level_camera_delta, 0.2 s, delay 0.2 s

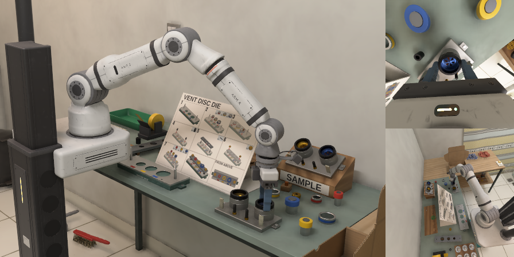R 229 676 1393, 0 100 1, 4 1 -100, 56. Base. Camera 740, 0 30 95, 100 -2 0

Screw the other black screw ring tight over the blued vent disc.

R499499499499605502497 B500500500
